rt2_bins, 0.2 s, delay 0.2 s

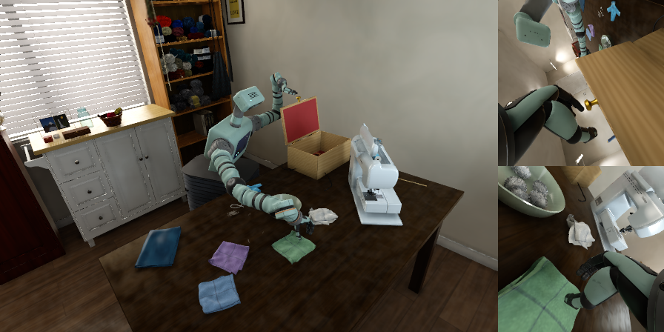R 661 -504 41, 11 -7 -99, 50 87 0, 37, tips 13 15 104, 18 64 105, 3 65 105. L 404 335 413, 93 -8 -37, 4 99 -11, 22, tips 13 -15 104, 13 -63 105, 5 -37 62. Base. Camera 852 -1369 845, -38 80 -47, 92 39 -8

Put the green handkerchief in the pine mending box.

0 128 128 121 128 128 128 135 128 128 128 128 128 128 128 128 128 128 128 128 128 128 128 185 128 128 128 128 128 128 128 128 128 128 128 128
